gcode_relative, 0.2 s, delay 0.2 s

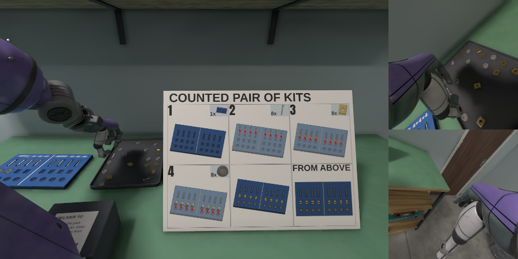R 332 -398 239, 17 0 -98, 98 0 17, 96, tips 15 -12 123, 21 106 124, 4 106 125, -13 107 122. L 350 576 59, 2 3 -100, -83 -56 -3, 14, tips 17 -27 106, 17 -68 108, 6 -44 74, -10 -40 66. Base. Head 45 27. Camera 194 65 370, 63 63 -45, 71 -71 0

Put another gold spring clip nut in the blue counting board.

T2 G91 G1 X22.5 Y-17.3 Z-12.5 A0.1 B0.2 C-9.5 S14.0
